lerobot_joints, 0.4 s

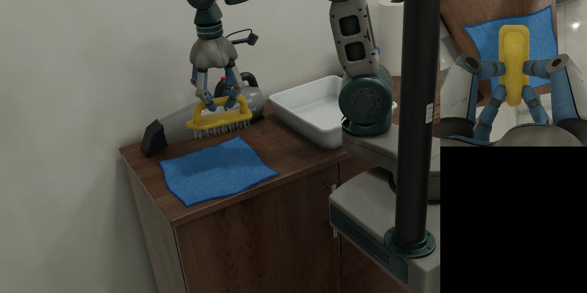R joints -10 -38 3 97 -1 80 -71, 448 285 186, 0 1 -100, -50 87 0, 37, tips 0 -27 157, 29 0 157, 0 29 157, -27 0 157. Torso joints 490. Camera -618 726 694, 81 -32 -48, -43 -89 -13
{"j1.pos": -10.0, "j2.pos": -38.4, "j3.pos": 3.2, "j4.pos": 96.9, "j5.pos": -0.7, "j6.pos": 79.6, "j7.pos": -70.8, "grip.pos": 23, "thumb_x.pos": 0.0, "thumb_y.pos": -27.1, "thumb_z.pos": 156.9, "index_x.pos": 29.0, "index_y.pos": 0.0, "index_z.pos": 157.2, "middle_x.pos": 0.0, "middle_y.pos": 29.0, "middle_z.pos": 157.2, "ring_x.pos": -27.3, "ring_y.pos": 0.0, "ring_z.pos": 157.0, "t1.pos": 490.3}

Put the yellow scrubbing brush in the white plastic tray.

{"j1.pos": -2.9, "j2.pos": -37.0, "j3.pos": -6.8, "j4.pos": 105.9, "j5.pos": 1.7, "j6.pos": 80.8, "j7.pos": -64.8, "grip.pos": 14, "thumb_x.pos": 0.0, "thumb_y.pos": -18.6, "thumb_z.pos": 153.6, "index_x.pos": 13.8, "index_y.pos": 0.0, "index_z.pos": 150.8, "middle_x.pos": 0.0, "middle_y.pos": 14.1, "middle_z.pos": 151.2, "ring_x.pos": -12.6, "ring_y.pos": 0.0, "ring_z.pos": 150.8, "t1.pos": 490.3}
